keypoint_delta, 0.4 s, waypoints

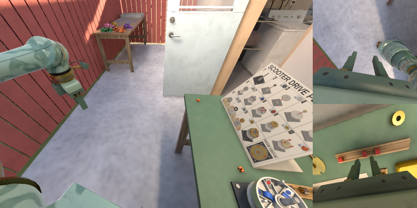R 677 454 114, 0 100 1, -12 1 -99, 29. L -318 340 353, 0 100 1, 76 1 -65, 48. Base. Camera 521, 0 70 72, 100 0 0

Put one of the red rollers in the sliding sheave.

R500506500501501499501501499 L500500500 B500500500
